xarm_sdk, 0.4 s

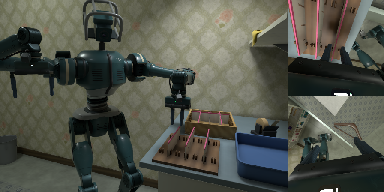R 307 -370 1048, 0 0 -100, 0 -100 0, 110. L 477 196 897, -1 0 -100, -79 -61 1, 30. Base. Camera 1161 -403 1180, -84 51 -18, 52 86 2
right.set_servo_cartesian([307.0, -369.8, 1048.3, -180.0, 0.0, 0.0])
right.set_gripper_position(850)
left.set_servo_cartesian([476.8, 195.8, 896.8, 179.5, 0.3, -52.7])
left.set_gripper_position(230)
base.move(0.0, 0.0, 0.0)

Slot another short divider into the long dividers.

right.set_servo_cartesian([307.1, -369.8, 1048.5, -180.0, 0.0, 0.0])
left.set_servo_cartesian([476.1, 196.5, 848.7, 179.6, 0.2, -52.7])
base.move(-0.1, 0.1, 0.0)
